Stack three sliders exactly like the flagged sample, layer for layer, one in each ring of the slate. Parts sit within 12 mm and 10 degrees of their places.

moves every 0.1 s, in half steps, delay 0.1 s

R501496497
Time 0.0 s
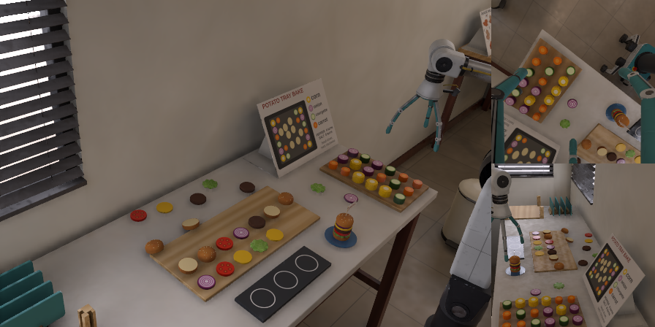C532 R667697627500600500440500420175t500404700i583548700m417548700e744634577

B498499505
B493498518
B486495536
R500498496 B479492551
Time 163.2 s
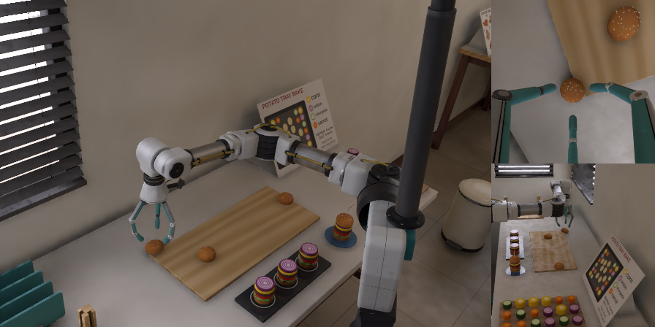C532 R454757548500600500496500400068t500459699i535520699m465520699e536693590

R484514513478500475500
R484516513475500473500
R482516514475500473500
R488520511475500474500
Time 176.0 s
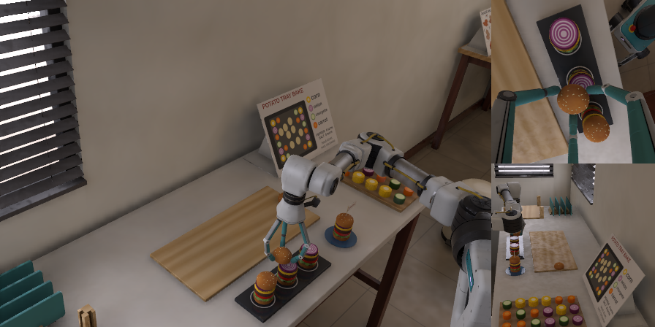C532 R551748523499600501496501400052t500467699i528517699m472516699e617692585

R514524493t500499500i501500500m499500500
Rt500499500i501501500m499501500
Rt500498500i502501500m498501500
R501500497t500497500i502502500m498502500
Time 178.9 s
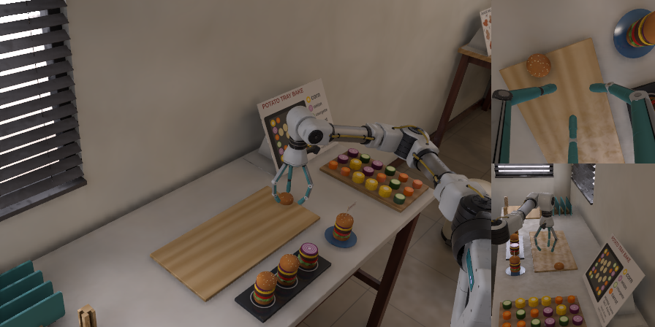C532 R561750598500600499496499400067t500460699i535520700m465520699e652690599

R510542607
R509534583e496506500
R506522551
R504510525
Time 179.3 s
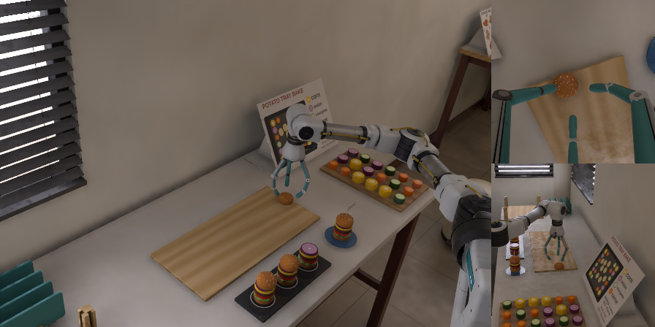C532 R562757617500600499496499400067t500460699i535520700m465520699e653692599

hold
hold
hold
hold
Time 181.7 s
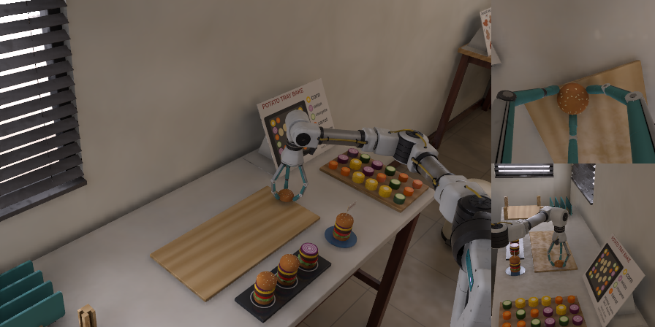C532 R562763620500600500496500400054t500466699i528516700m471517699e653694599

Ri496498499
hold
hold
hold
R504492473
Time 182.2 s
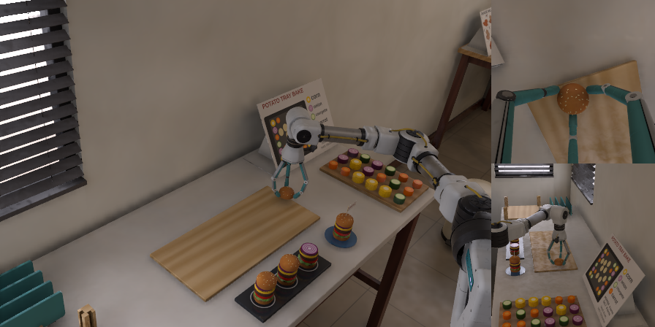C532 R563761620500600500496500400054t500466699i528516700m471517699e653693599

R508488446
R513480412
R517474390e524490503
R518468374
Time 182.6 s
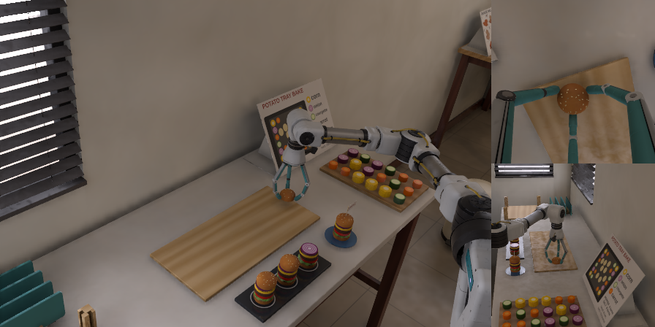C532 R563760614500600500496500400054t500466699i528516699m471517699e655693599

R519466366
R520464366
R520464364
R520464364
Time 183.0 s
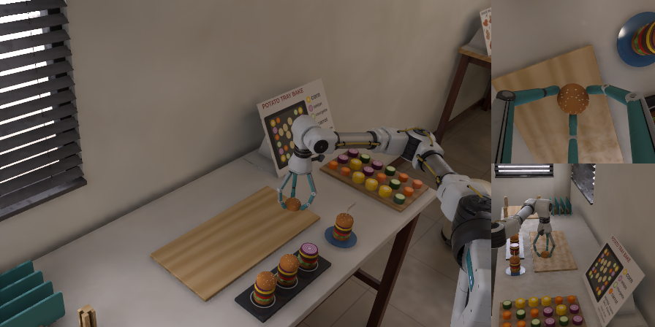C532 R566756594500600501496501400053t500466699i528516699m471517699e658692599

R520464364
R521466363e481490498
R521468363e473486496
R521472363e469486496
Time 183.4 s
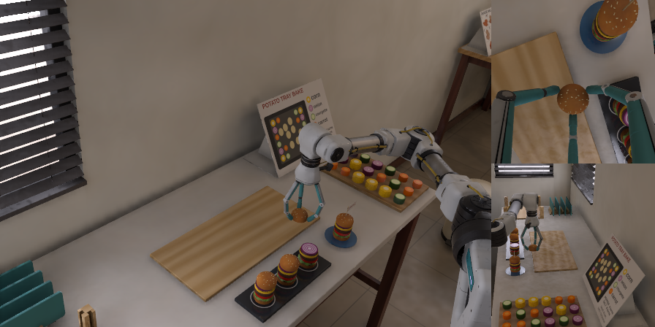C532 R569750573500600501496501400053t500466699i528516699m471517699e656691599

R520478366
R520492373i497497499
R517506385
R514522414
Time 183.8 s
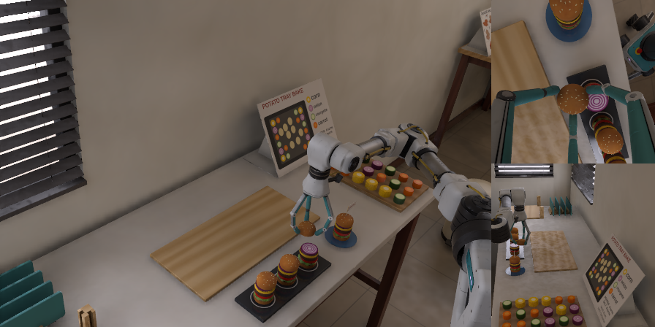C532 R572747552500600501496501400053t500466699i528516699m471516699e649689598

R509532444t500502500m503499500
R506530472t500501500i499500500m501500500
R503522487t500499500i500501500m499500500
Rt500499500i501501500m499501500
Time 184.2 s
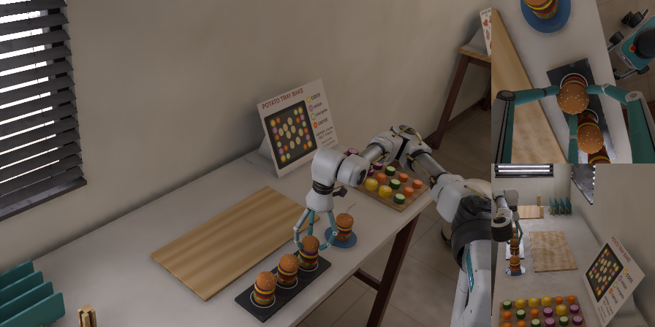C532 R573751541500600501496501400053t500466699i528516699m471517699e644690597

Rt500498500i502501500m498501500
Rt500497500i503501500m498501500
Rt500495500i505503500m496502500
Rm496502500
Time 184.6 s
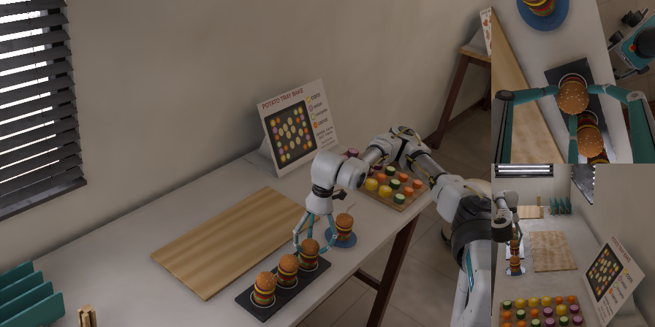C532 R573753541500600500496500400058t500464699i531517699m469518699e644691597

Ri503502500
hold
hold
R501476497
R499450498t500497500i503502500m497502500
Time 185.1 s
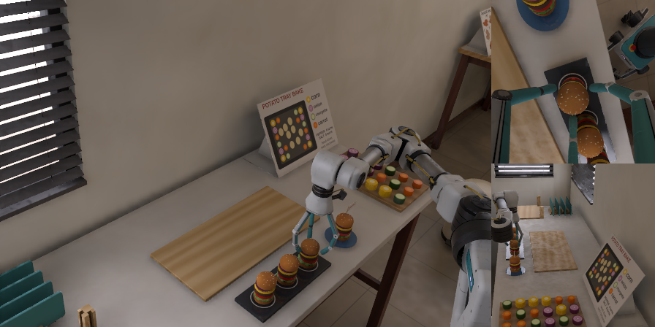C532 R573753541500600500496500400067t500460699i535520699m466520699e644691597

R494418501t500491500i507505500m492505500
R488396502t500486500i512507500m488507500e486458494
R475384508t500484500i514508500m486508500e480452492
R465382511t500484500i515508500m485508500
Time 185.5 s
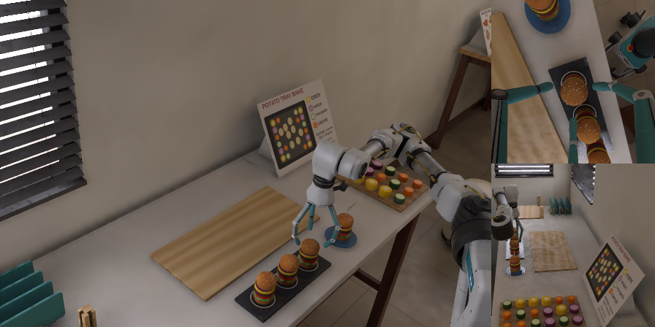C532 R572743541500600500496500400085t500451699i542524699m458524699e643687597

R452394516t500484500i515508500m485509500
R447410519t500484500i515509500m485509500e465458484
R447432519t500484500i514509500m486509500e472456485
R455452517t500484500i514509500m486508500e477466487
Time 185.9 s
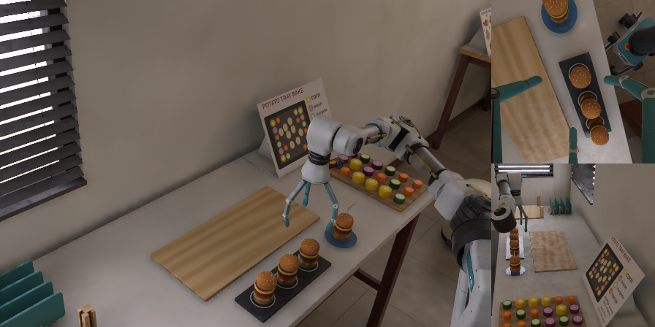C532 R565726544500600500496500400130t500428699i562535700m438536700e637680594

R471470508t500484500i514508500m486508500e486478491
Rt500486501i512507500m488507500
Rt500492500
hold
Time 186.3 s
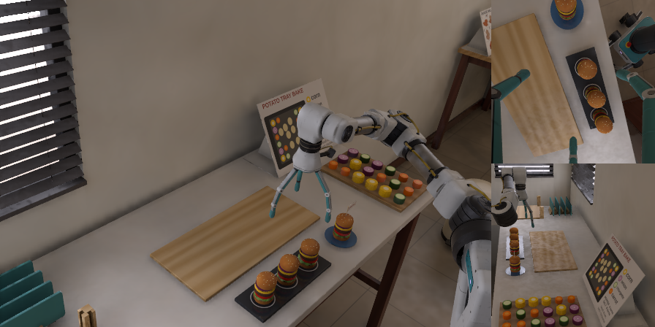C532 R560721546500600500496500400175t500406700i581547700m419547700e634675592

hold
R501498497
hold
hold
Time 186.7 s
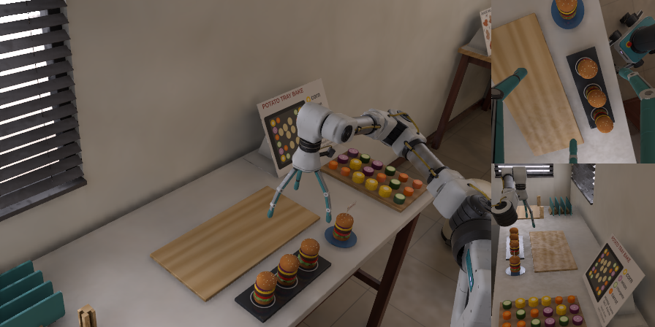C532 R559720546500600500496500400175t500403699i583549700m417548700e634675592

hold
hold
hold
hold
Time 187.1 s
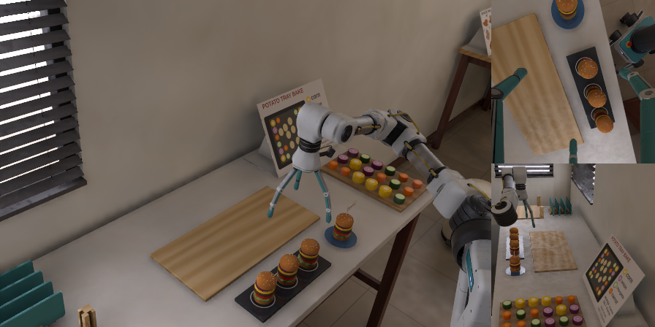C532 R559720546500600500496500400175t500403699i583549700m417548700e634675592

done
